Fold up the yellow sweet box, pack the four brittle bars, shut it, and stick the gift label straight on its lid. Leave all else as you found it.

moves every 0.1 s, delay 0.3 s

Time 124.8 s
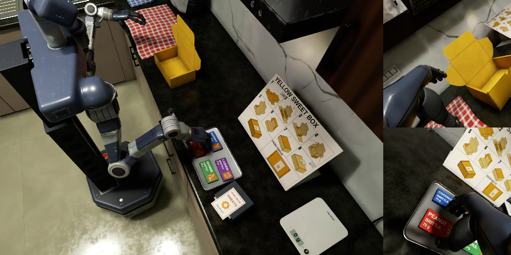C558 R504754394500600500594500534059t515512625i521584626m504587626r488586622l473587610e422749363 L419719553561579500421561500096t515512623i521395624m504394626r487393622l472395602e352746503

R501508498e494505516
R503517497e488509531
R502519498e488508534
R500515498e490506530
R499509499e494503519
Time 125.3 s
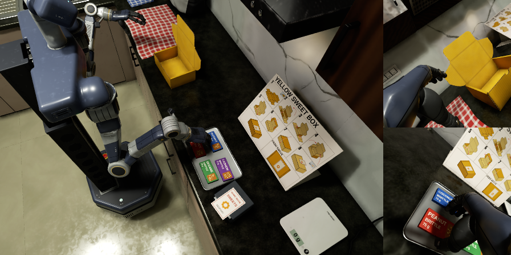C558 R504755394500600500594500534062t515508625i521585626m504585626r488586622l472587610e421749365 L419719553561579500421561500096t515512623i521395624m504394626r487393622l472395602e352746503

Re497501507
hold
hold
Rt500503500i500496500m500496500r500496500l500500499
Rt500511500i500489500m500488500r500488500l500492499
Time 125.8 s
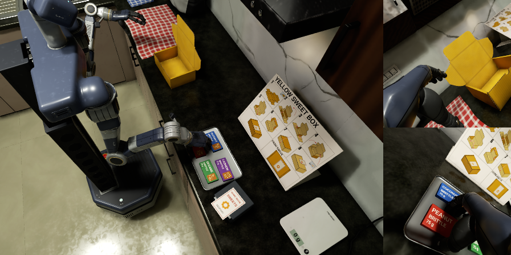C558 R505762394500600500594500534062t515508625i521585626m504585625r488586622l472587610e417752378 L419719553561579500421561500096t515512623i521395624m504394626r487393622l472395602e352746503

Rt500511500i500489500m500488500r500488500
Rt500510500i500495500m500495500r500495500l500494499
Rt500504499i500499499m500500499l500495499
Rt501512498i500496499m500498499r500499500l500496500
Rt501520496i500491498m500495498
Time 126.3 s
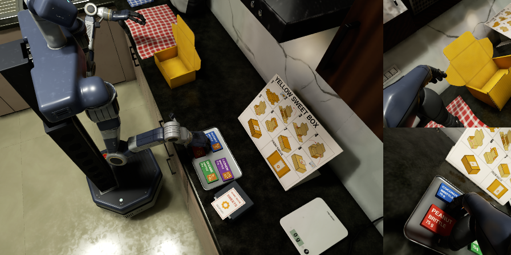C558 R505762394500600500594500534048t515513625i521577626m504577626r488576622l473579609e417752378 L419719553561579500421561500096t515512623i521395624m504394626r487393622l472395602e352746503

Rt501520497i500490499r500497499
Rt500521496i500488498m500492498l500498500
Rm500492499
Rr500498500
Rm500493499
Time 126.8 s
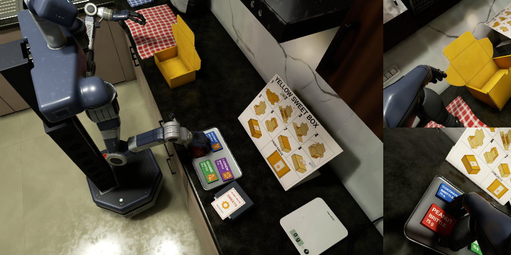C558 R505762394500600500594500534047t516515624i521577625m504577625r488577622l473575609e417752378 L419719553561579500421561500096t515512623i521395624m504394626r487393622l472395602e352746503

R499498499
R499489499
R498478501e514497478
R494468510
R490462520
R488463525500498500500e535487467
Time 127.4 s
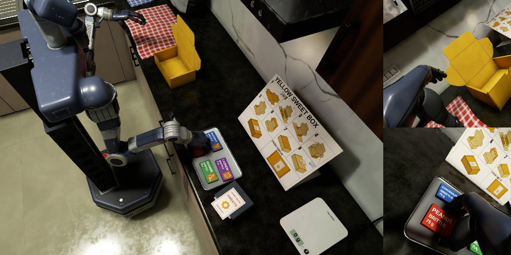C558 R505760394500600500594500534047t516515624i521577625m504577625r488577622l473573609e418752375 L419719553561579500421561500096t515512623i521395624m504394626r487393622l472395602e352746503

R488469528500494500500e537485472
R490480529500489500500t499521496m501493498e532487483
R493489531501486500500e526490492
R493494532501484500500
R493496532500482500500
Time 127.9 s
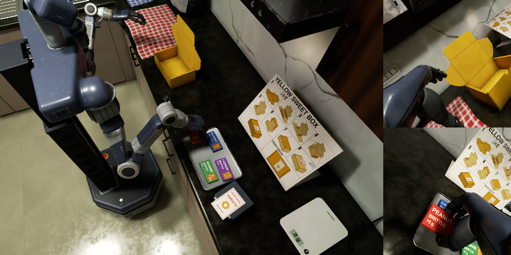C558 R500742404500600499593500538047t516515624i521577625m504577625r488577622l473573609e434746360 L419719553562579500421562500096t515512623i521395624m504394626r487393622l472395602e352746503

R494496532500482500500
R494496532501482500500
R494496532501482500500
R494496532500482500500
R494496532500482500500e524488506
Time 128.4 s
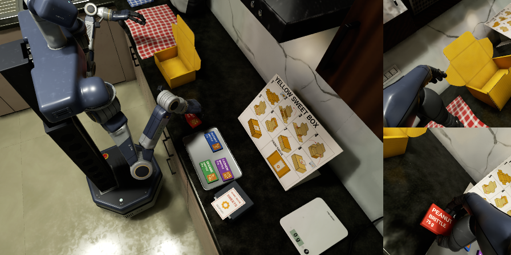C558 R496739422500600499577500564047t515515624i521577625m504577625r488577622l473573609e447741358 L419719553561579500421561500096t515512623i521395624m504394626r487393622l472395602e352746503

R494497532501482500500e523488507
R494497532501482500500e522488510
R493496532501483500500e522488513
R494496532501483500500e520490518
R494496532500482500500e518492522
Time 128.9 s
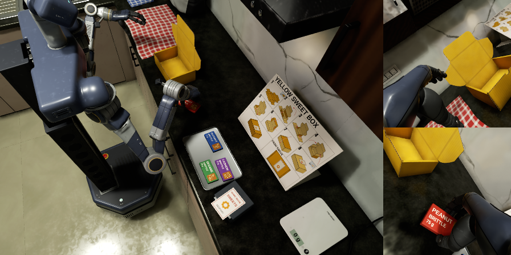C558 R493737440500600499550501586047t515515624i521577625m504577625r488577622l473573609e460735362 L419719553561579500421561500096t515512623i521395624m504394626r487393622l472395602e352746503

R494496532500482500500e518490522
R493497532501482500500e518488521
R493497533501483500500e517487522
R492496534501484500500e516486525
R490497536501484499500e514486528
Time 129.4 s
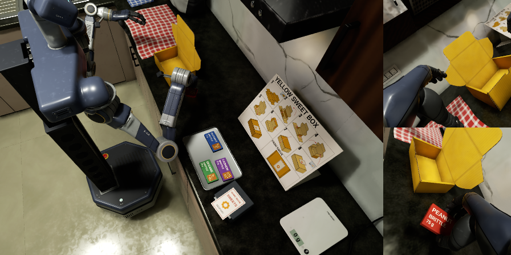C558 R489735459500600499518501598047t515515624i521577625m504577625r488577622l473573609e472729373 L419719553561579500421561500096t515512623i521395624m504394626r487393622l472395602e352746503

R487499539500485499500e512486531
R484499542500488500500e509486535
R482500544501489500500e506486537
R481500546501489500500
R480501547501490500500
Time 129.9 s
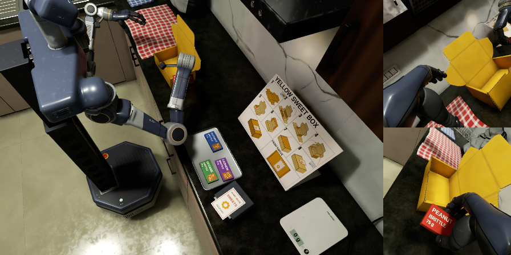C558 R484734479500600499487501599047t515515624i521577625m504577625r488577622l473573609e480721388 L419719553561579500421561500096t515512623i521395624m504394626r487393622l472395602e352746503

R479501548501490500500
R480501547501491500500
R481501545501491500500
R483504543501492499500
R487509536501495499500
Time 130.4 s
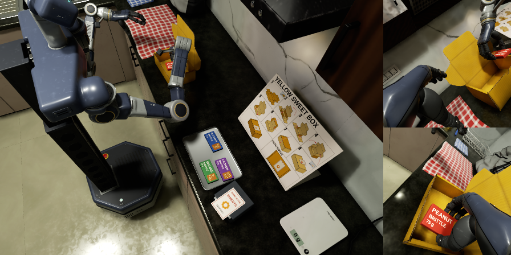C558 R474735505500600499467501594047t515515624i521577625m504577625r488577622l473573609e480713410 L419719553561579500421561500096t515512623i521395624m504394626r487393622l472395602e352746503

R493513527e488490524
R498509514i499489499r501496499
R500502503
hold
hold
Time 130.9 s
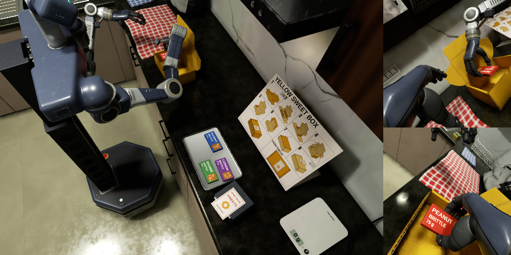C558 R465739527500600499456501590047t515515624i521577625m504577625r488577622l473573609e473705430 L419719554562579500421562499096t515512623i521395624m504394626r487393622l472395602e352746503

hold
hold
hold
R500499498
hold
R500499498
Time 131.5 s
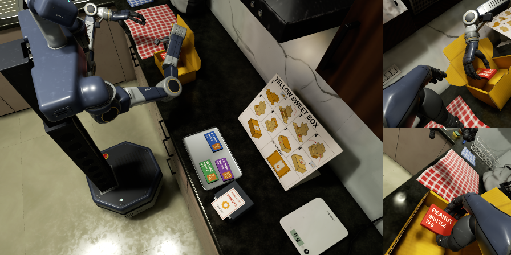C558 R465740528500600500456500590047t515515624i521577626m504577625r488577621l473573609e472705431 L419719553562579500421562500096t515512623i521395624m504394626r487393622l472395602e352746503

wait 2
R500519498
R500539499
R499547498
R499543498
R499530498t501521496r500497500
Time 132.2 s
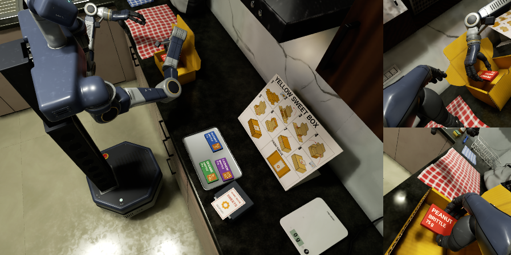C558 R466746528500600500456500590047t515515624i521577626m504577625r488577621l473573609e472706430 L419719553562579500421562500096t515512623i521395624m504394626r487393622l472395602e352746503

R499514499
hold
hold
hold
Rt500510498i500494499m500496499r500498500
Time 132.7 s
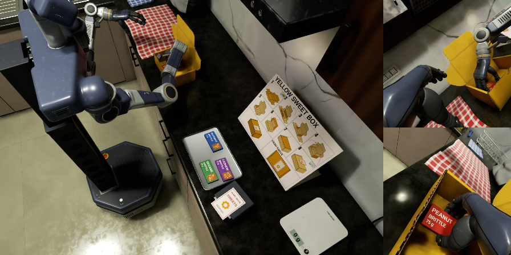C558 R466762528500600500456500590047t515515624i521577626m504577625r488577622l473573609e468714429 L419719553561579500421561500096t515512623i521395624m504394626r487393622l472395602e352746503

Rt499500500i500499500m500499500r500499500
Rt500499500i500502500m500502500r500502500l500502500
Rt500498500i500503500m500503500r500503500l500503500
Rt500498500i500504500m500504500r500505500l500505500
Rt500494500i500507500m500506500r500507500l500511500
Rt500496500m500505500l500511500
hold
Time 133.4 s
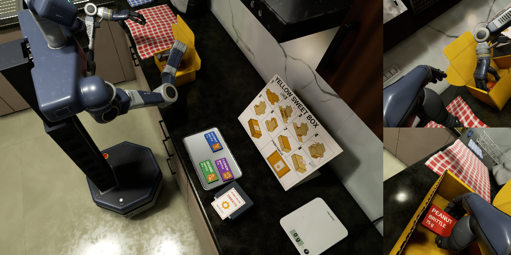C558 R466762528500600500456500590052t515512624i521579626m504580625r488579622l473575609e468714429 L419719553562579500421562500096t515512623i521395624m504394626r487393622l472395602e352746503

Rl500503500
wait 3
R500495498
R500485498
R499471499e508487502
R499458499
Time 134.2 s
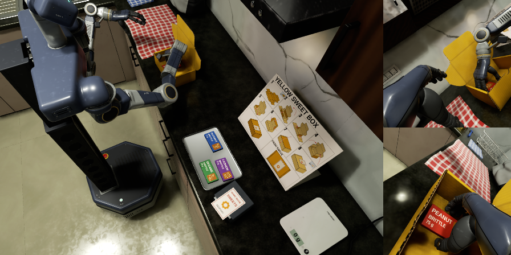C558 R466762528500600500456500590062t515508624i521586626m504585625r488586622l472588609e468714429 L419719553562579500421562500096t515512623i521395624m504394626r487393622l472395602e352746503

R500453495500501500500
R503457489500503500500
R507470479500508500500
R512484467500514501500
R515493459499517501500e515514462
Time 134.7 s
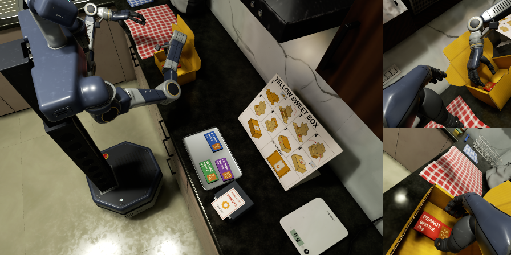C558 R466746527500600500457500590062t515508624i521586626m504585625r488586622l472588609e472708429 L419719553562579500421562500096t515512623i521395624m504394626r487393622l472395602e352746503

R515496457499518500500e512514461
R515497457500518500500e507515462
R514496458500517500500e504514463
R515496458499517500500
R515497457499518500500
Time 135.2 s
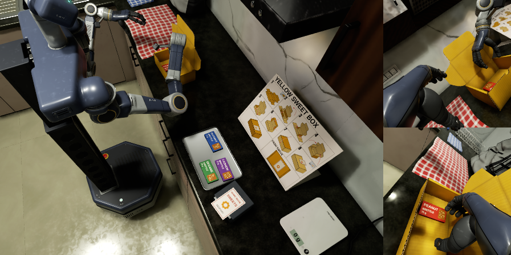C558 R473737510500600500481500598062t515508624i521586626m504585625r488586622l472588609e479713413 L419719553561579500421561500096t515512623i521395624m504394626r487393622l472395602e352746503

R516497457500518500500
R516497457500518500500
R517498456499517500500e494509469
R518500455499517500500
R520502455499516500500
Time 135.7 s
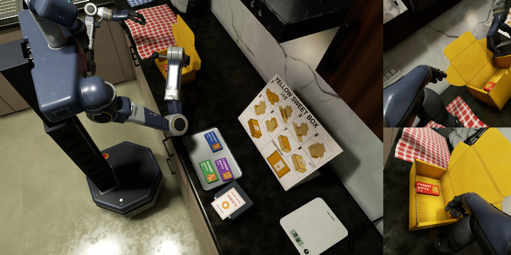C558 R481735487500600501515499599062t515508624i521586626m504585625r488586622l472588609e479721393 L419719553562579500421562500096t515512623i521395624m504394626r487393622l472395602e352746503

R521503454499515500500
R521504452499515501500
R522505452500516501500e482511471
R523506452500516500500e481509473
R522506452499515500500
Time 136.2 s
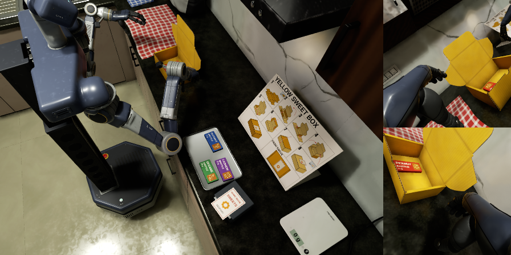C558 R493735463501600500546499589062t515508624i521586626m504585625r488586622l472588609e473728376 L419719553562579500421562500096t515512623i521395624m504394626r487393622l472395602e352746503

R522505452499515500500
R522505452499515500500
R523506453499515499500
R523506452500515499500e482504485
R522505452500515500500
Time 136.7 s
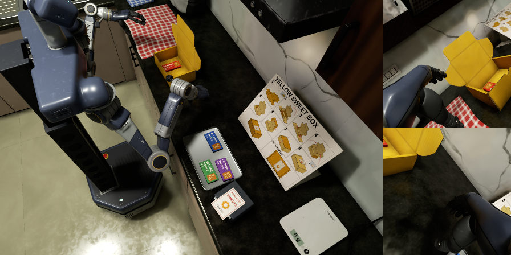C558 R505738437500600500570500571062t515508624i521586626m504585625r488586622l472588609e462734362 L419719553562579500421562500096t515512623i521395624m504394626r487393622l472395602e352746503

R522505453499515500500
R519510459499513500500
R514515469500510500500
R508521481500506500500
R503527492
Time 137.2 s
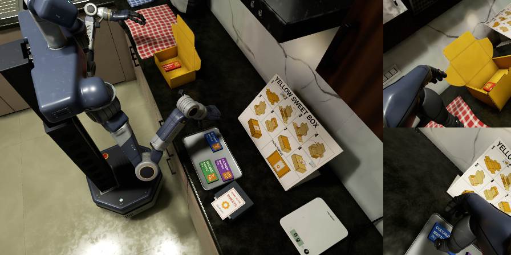C558 R519742411500600500587500549062t515508624i521586626m504585625r488586622l472588609e452737355 L419719553562579500421562500096t515512623i521395624m504394626r487393622l472395602e352746503

R500524498e485508505
hold
R500502499
hold
R499499500
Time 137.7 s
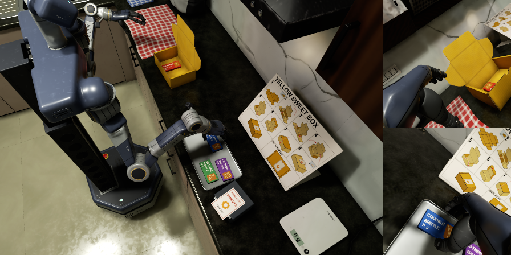C558 R523753402500600500592500540062t515508624i521586626m504585625r488586622l472588609e443742356 L419719553561579500421561500096t515512623i521395624m504394626r487393622l472395602e352746503

hold
hold
R498499500
hold
R499499500500501500500
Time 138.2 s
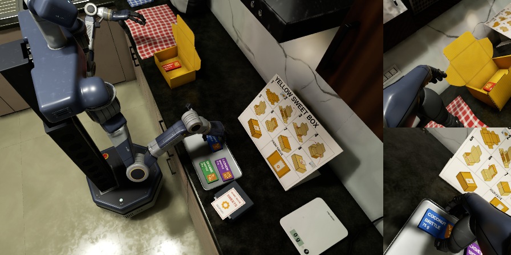C558 R523754402500600500592500540062t515508624i521586626m504585625r488586622l472588609e443742356 L419719553561579500421561500096t515512623i521395624m504394626r487393622l472395602e352746503

hold
hold
R501509498
R503518496
R502519497
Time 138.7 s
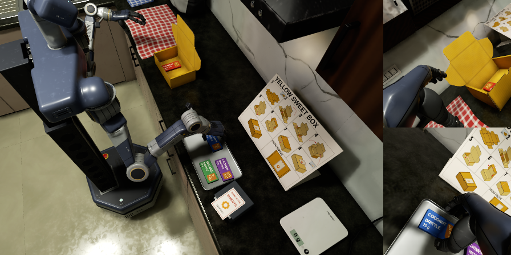C558 R523754403500600500592500539062t515508624i521586626m504585625r488586622l472588609e443742356 L419719553561579500421561500096t515512623i521395624m504394626r487393622l472395602e352746503

R500515498
R499508499
hold
hold
hold
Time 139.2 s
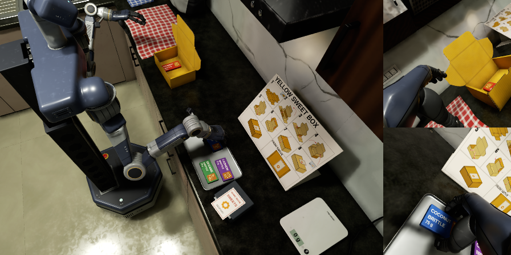C558 R524762402500600500592500539062t515508624i521586626m504585625r488586622l472588609e439744358 L419719553561579500421561500096t515512623i521395624m504394626r487393622l472395602e352746503

hold
R499500499
R500501499
R500500499500501500500
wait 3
Rt500509500i500493500m500492500r500492500l500492500
R499500500t500513500i500489500m500488500r500488500l500489500
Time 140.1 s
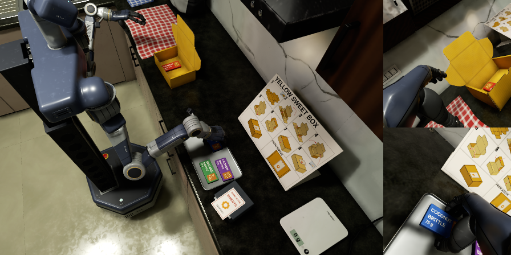C558 R524762401500600500592500538062t515508624i521586626m504585625r488586622l472588609e439744359 L419719553561579500421561500096t515512623i521395624m504394626r487393622l472395602e352746503

Rt500512500i500489500m500489500r500489500l500490499
Rt500503500i500500499m500501500r500499500l500498499
Rt501512498i500499499m500501499r500499499l500501500
Rt501520496i500495499m500498498r500498499
Ri500492499m500495498
Rt500520497i500488499m500491499r500497500l500497500
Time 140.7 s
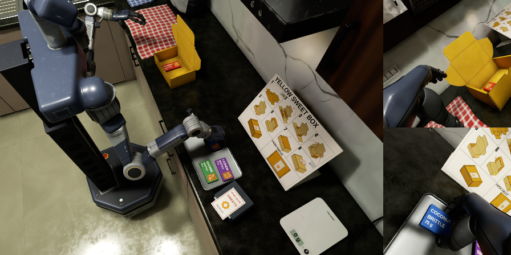C558 R524762402500600500592500538049t515513625i521577626m504577626r488577622l472576609e439744359 L419719553561579500421561500096t515512623i521395624m504394626r487393622l472395602e352746503

Rt499519497
hold
R499494499t499520496
R499484499r500497499
R496473505
R491464515e522488491
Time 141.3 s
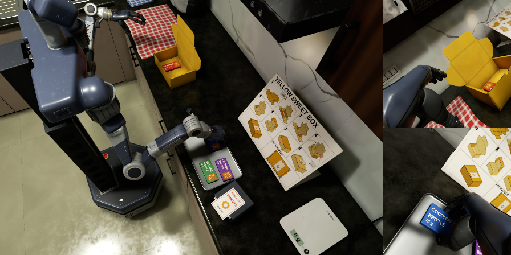C558 R524762402500600500592500538047t516516624i521578625m504578626r487578622l472575609e439744359 L419719553561579500421561500096t515512623i521395624m504394626r487393622l472395602e352746503

R488462523500498500500e526486493
R486465526500496500500e527486497
R485474527500493500500e523489500
R485484528500488500500e517492502
R485491529500485500500e513494504
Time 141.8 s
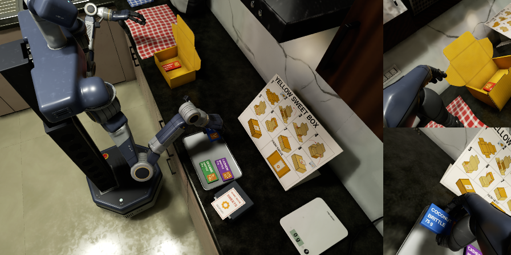C558 R520745409500600500592500540047t515516624i521578625m504578626r487578621l472575609e448740356 L419718553561579500421561500096t515512623i521395624m504394626r487393622l472395602e352746503

R485494529500483500500e511495505
R484496529501482500500e511495505
R484497529501482500500
R485496529500482500500
R485496530500482500500
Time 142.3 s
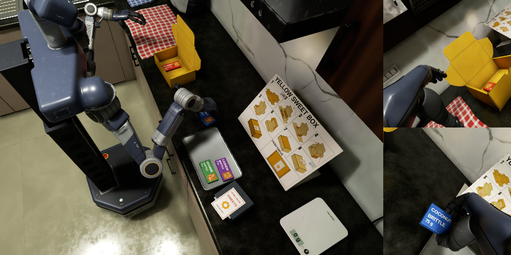C558 R512739425500600499579500562047t515516624i521578625m504578626r487578621l472575609e457735357 L419719553561579500421561500096t515512623i521395624m504394626r487393622l472395602e352746503

R485496530501483500500
R485496529501483500500
R484496528500482500500
R484497529500482500500t498520496r501497500
R485496529500483500500e516489513
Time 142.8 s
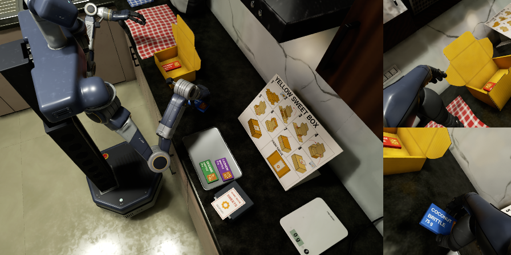C558 R504737441500600500554500584047t515516624i521578625m504578626r487578621l472575609e464732362 L419719553561579500421561500096t515512623i521395624m504394626r487393622l472395602e352746503

R485496529500483500500e516488514
R485496529501483500500e515490516
R485496529501483500500
R484496529500483500500
R484497530500483500500
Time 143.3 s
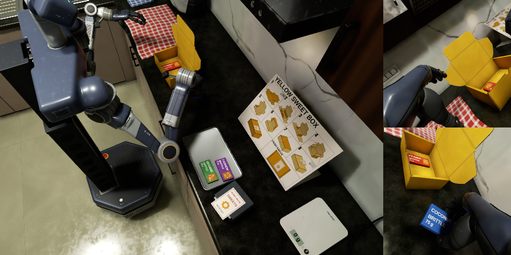C558 R495735458500600499522501597047t514516624i521578625m504578626r488579622l472575609e472727369 L419719553561579500421561500096t515512623i521395624m504394626r487393622l472395602e352746503

R483498533501484500500
R483498536501486500500t501521496i499490498
R482499539500487500500
R481499543501488500500e508485536
R480500545501490500500e505485538
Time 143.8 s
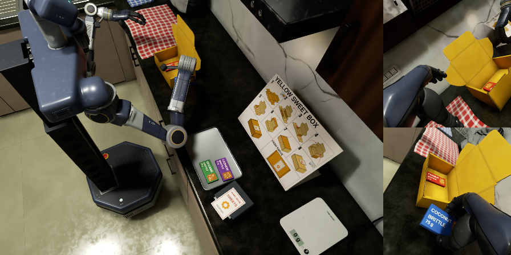C558 R487734475500600500491500600047t514516624i521578625m504578626r488579622l472575609e479721382 L419719553561579500421561500096t515512623i521395624m504394626r487393622l472395602e352746503

R480501546501491500500e501486541
R480501546501491500500e497485543
R480501546501490500500e494484544
R480501546501491500500
R482502544501492500500
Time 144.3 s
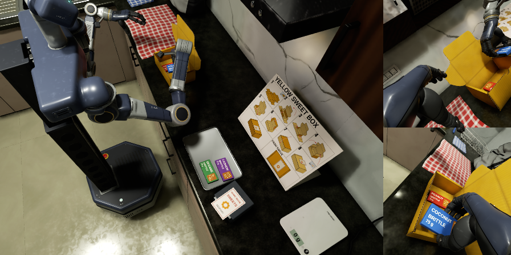C558 R476735500500600499470501595047t514516624i520578625m504578626r488578622l472575609e482714403 L419719553561579500421561500096t515512623i521395624m504394626r487393622l472395602e352746503

R486506539501494500500
R491512532501497499500
R495512520
R499505507
hold
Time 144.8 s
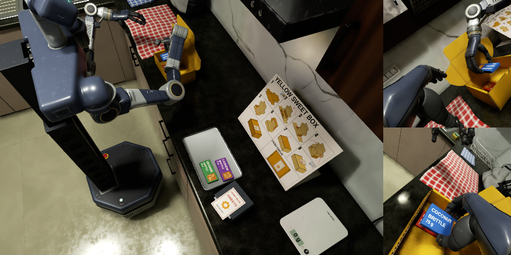C558 R466737524500600499456500590047t514516624i520578625m504578626r488578622l472575609e476705426 L419719554561579500421561500096t515512623i521395624m504394626r487393622l472395602e352746503

R501499498
hold
hold
R499516499
R499533498
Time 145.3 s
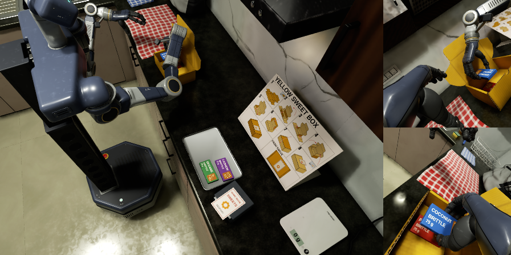C558 R466740528500600500456500590047t514516624i520578625m504578626r488578622l472575609e473705430 L419719553561579500421561500096t515512623i521395624m504394626r487393622l472395602e352746503

R500540498e494514498
R500536498
R499525498
R499513498
R500503499
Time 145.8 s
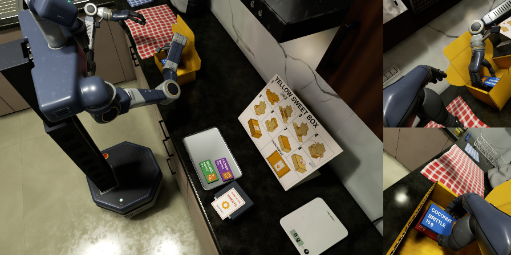C558 R466754528500600500456500590047t514516624i520578625m504578626r488578622l472575609e471709430 L419719553561579500421561500096t515512623i521395624m504394626r487393622l472395602e352746503

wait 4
Rt501511499i500495500m501496499r500498500
Rt499500500i500499500m500499500r500499500
Rt500499500i500501500m500502500r500502500l500502500
Rt500498500i500503500m500503500r500503500l500503500
Rt500497500i500504500m500504500r500504500l500505500
Rt500493500i500506500m500506500r500506500l500511500
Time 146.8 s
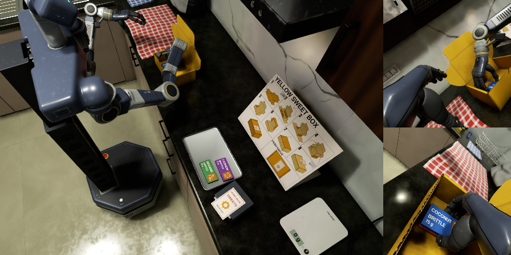C558 R466759528500600500456500590050t514514624i521579625m504579626r488579622l472575609e469712429 L419719553562579500421562500096t515512623i521395624m504394626r487393622l472395602e352746503

Rt500495500i500504500l501507500
hold
Rt501500500l500502500
hold
hold
hold
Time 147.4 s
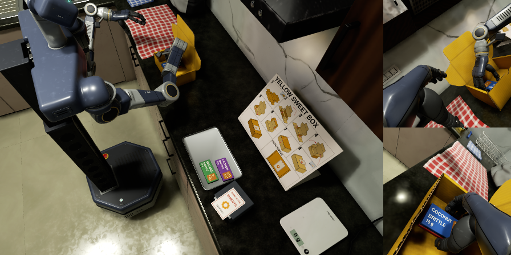C558 R466759528500600500456500590062t515508624i521585625m504586626r488586622l472587609e469712429 L419719553562579500421562500096t515512623i521395624m504394626r487393622l472395602e352746503

R499494499
R499485499
R500471499500500500500
R500457498
R502456492500503500500m500499500
R506466482500507500500e515492485
R510479472500512500500e517502473
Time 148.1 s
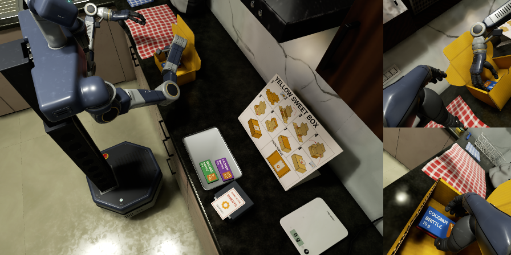C558 R465753528500600500456500590062t515508624i521585625m504586626r488586622l472588609e471710430 L419719553562579500421562500096t515512623i521395624m504394626r487393622l472395602e352746503

R513489463500516500500e516511465
R514495459500518501500e512515462
R514497458500518501500e509514462
R514497459499518500500
R514497459499518500500
